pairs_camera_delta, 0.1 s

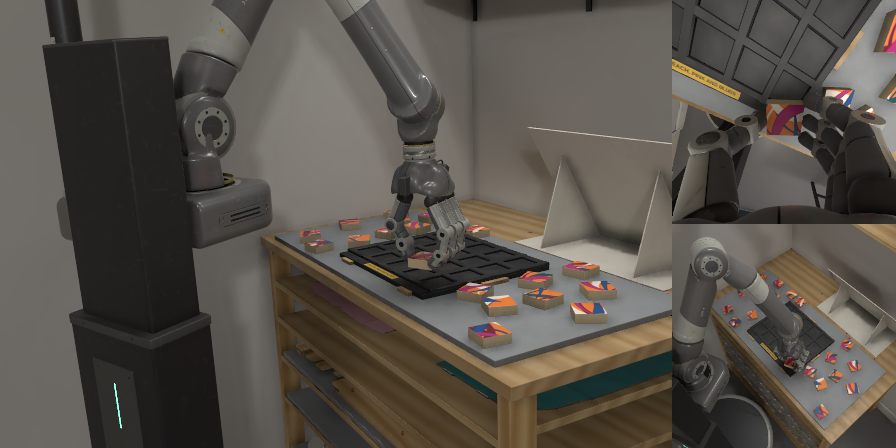R 167 52 1370, 9 97 23, 79 7 -60, 46, tips 0 -35 176, 30 33 178, 0 35 178, -30 33 178. Base. Camera 482, -6 -97 -24

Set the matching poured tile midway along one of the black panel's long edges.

position x=-11 y=-9 z=+40 rotation rx=-1.0 ry=-18.4 rz=-4.6 grip=-15 thumb thumb_x=+0 thumb_y=+5 thumb_z=-2 index index_x=+0 index_y=-2 index_z=-1 middle middle_x=+0 middle_y=-3 middle_z=-1 ring ring_x=+0 ring_y=-2 ring_z=-1 | base forward=+0 left=+0 turn_left=+0.0
